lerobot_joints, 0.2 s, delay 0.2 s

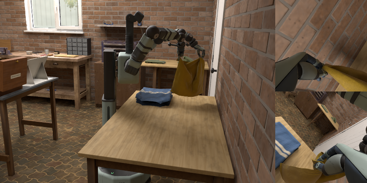R joints 158 22 42 99 9 -47 -53, 451 -31 1174, 1 0 -100, 30 95 0, 0, tips 12 35 103, 14 43 104, 6 37 53, -8 36 47. L joints 129 6 67 52 56 -24 -57, 645 27 1175, 10 -4 -99, -89 43 -11, 0, tips 12 -38 105, 19 -45 106, 4 -38 103, -11 -38 102. Torso joints 705. Base. Camera 15 -2012 1438, 5 96 -26, 100 -5 2
{"right_j1.pos": 157.5, "right_j2.pos": 22.3, "right_j3.pos": 41.7, "right_j4.pos": 99.1, "right_j5.pos": 9.3, "right_j6.pos": -47.2, "right_j7.pos": -53.1, "right_grip.pos": 0, "right_thumb_x.pos": 12.1, "right_thumb_y.pos": 35.0, "right_thumb_z.pos": 103.3, "right_index_x.pos": 14.2, "right_index_y.pos": 43.3, "right_index_z.pos": 103.8, "right_middle_x.pos": 5.7, "right_middle_y.pos": 37.5, "right_middle_z.pos": 52.7, "right_ring_x.pos": -8.3, "right_ring_y.pos": 36.5, "right_ring_z.pos": 46.8, "left_j1.pos": 129.4, "left_j2.pos": 6.2, "left_j3.pos": 66.8, "left_j4.pos": 52.1, "left_j5.pos": 56.5, "left_j6.pos": -24.1, "left_j7.pos": -56.5, "left_grip.pos": 0, "left_thumb_x.pos": 12.4, "left_thumb_y.pos": -38.4, "left_thumb_z.pos": 104.6, "left_index_x.pos": 18.9, "left_index_y.pos": -45.4, "left_index_z.pos": 106.4, "left_middle_x.pos": 4.1, "left_middle_y.pos": -37.7, "left_middle_z.pos": 103.2, "left_ring_x.pos": -11.0, "left_ring_y.pos": -38.2, "left_ring_z.pos": 101.8, "t1.pos": 704.5, "forward.pos": 0.0, "left.pos": 0.0, "turn_left.pos": 0.0}

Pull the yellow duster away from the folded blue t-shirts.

{"right_j1.pos": 157.5, "right_j2.pos": 22.2, "right_j3.pos": 41.7, "right_j4.pos": 99.0, "right_j5.pos": 9.3, "right_j6.pos": -47.2, "right_j7.pos": -53.1, "right_grip.pos": 0, "right_thumb_x.pos": 16.6, "right_thumb_y.pos": 63.0, "right_thumb_z.pos": 87.6, "right_index_x.pos": 20.0, "right_index_y.pos": 17.3, "right_index_z.pos": 87.2, "right_middle_x.pos": 5.6, "right_middle_y.pos": 37.7, "right_middle_z.pos": 53.2, "right_ring_x.pos": -8.3, "right_ring_y.pos": 36.6, "right_ring_z.pos": 47.5, "left_j1.pos": 129.4, "left_j2.pos": 6.2, "left_j3.pos": 66.8, "left_j4.pos": 52.1, "left_j5.pos": 56.5, "left_j6.pos": -24.1, "left_j7.pos": -56.5, "left_grip.pos": 0, "left_thumb_x.pos": 17.4, "left_thumb_y.pos": -71.0, "left_thumb_z.pos": 85.2, "left_index_x.pos": 15.2, "left_index_y.pos": -22.0, "left_index_z.pos": 94.3, "left_middle_x.pos": 4.2, "left_middle_y.pos": -31.9, "left_middle_z.pos": 99.7, "left_ring_x.pos": -11.0, "left_ring_y.pos": -38.1, "left_ring_z.pos": 101.8, "t1.pos": 704.5, "forward.pos": -1.3, "left.pos": -5.1, "turn_left.pos": -0.2}
